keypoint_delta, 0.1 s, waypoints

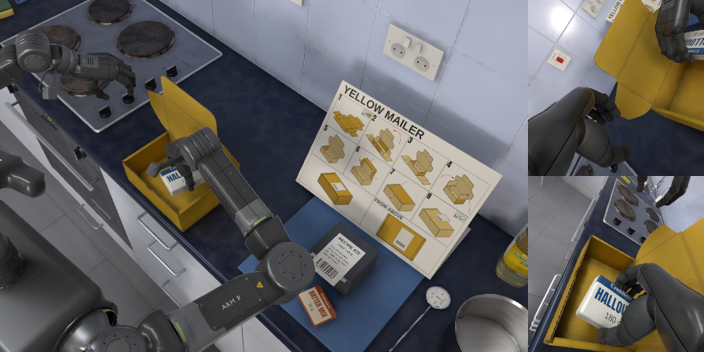R -191 986 754, 0 100 0, -52 0 85, 65, tips 15 5 125, 21 84 125, 4 85 125, -13 85 122, -27 82 109. L -359 887 933, 16 96 24, -97 20 -16, 47, tips 15 -15 125, 21 -78 125, 4 -78 125, -12 -78 121, -27 -81 109. Base. Camera 1108, 1 80 61, 100 -1 0

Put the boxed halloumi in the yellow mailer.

R442504562486500510513500493t500519499i500490499m500495500r500497500l500500500 L500500499496501499505499501t500500499i500500500m500501500r500501500l500500500 B500500500
